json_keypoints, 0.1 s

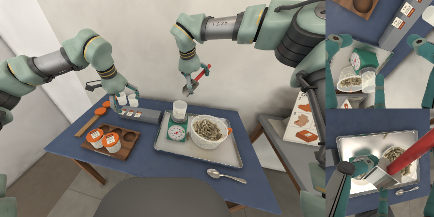R 613 -142 1124, 35 -31 -88, -73 -68 -5, 89, tips 0 -11 147, 68 41 144, -54 42 145. L 519 178 1070, 27 -8 -96, 66 74 13, 96, tips 0 56 146, 48 -28 147, -49 -28 146. Base. Head 0 40. Camera 111 2 1368, 76 0 -65, 0 -100 0
{"right": {"points": [570.8, -104.3, 1229.5, 652.9, -104.6, 1126.4, 573.3, -179.1, 1120.9], "thumb": [0.0, -10.7, 147.1], "index": [68.0, 40.6, 144.2], "middle": [-53.6, 41.7, 145.2]}, "left": {"points": [486.8, 187.1, 1185.2, 557.7, 220.4, 1077.3, 480.5, 135.0, 1062.6], "thumb": [0.0, 56.1, 146.4], "index": [48.5, -27.8, 146.7], "middle": [-48.7, -28.0, 146.3]}, "base": [0.0, 0.0, 0.000], "head": [0.000, 0.699]}

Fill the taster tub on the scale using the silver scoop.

{"right": {"points": [574.0, -145.5, 1210.0, 636.3, -115.4, 1101.1, 590.1, -197.7, 1093.1], "thumb": [0.0, 11.7, 133.4], "index": [65.9, 30.9, 146.2], "middle": [-48.4, 20.5, 146.8]}, "left": {"points": [487.5, 186.7, 1184.8, 558.3, 220.1, 1076.9, 481.0, 134.6, 1062.3], "thumb": [0.0, 55.9, 146.3], "index": [48.8, -28.0, 146.7], "middle": [-49.0, -28.3, 146.3]}, "base": [-0.1, -0.1, 0.000], "head": [0.001, 0.699]}
